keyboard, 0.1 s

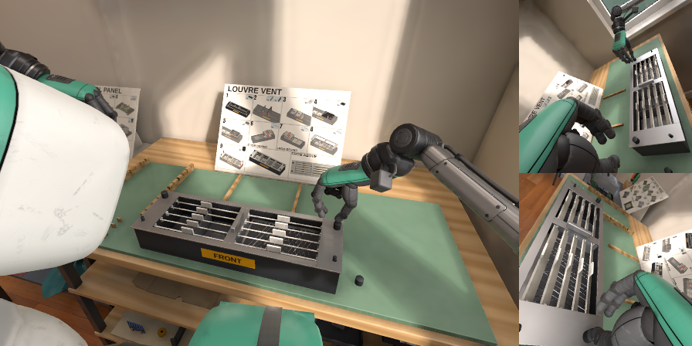R 148 383 452, -3 100 3, -80 -4 59, 19, tips 15 31 124, 23 64 126, 7 65 126, -10 40 66, -21 39 60. L -347 232 541, 21 98 2, -97 21 -13, 20, tips 15 -29 125, 24 -64 126, 7 -65 126, -10 -40 66, -21 -39 59. Base. Camera 499, -1 52 85, 100 1 0

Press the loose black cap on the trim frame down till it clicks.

R> d1 r7
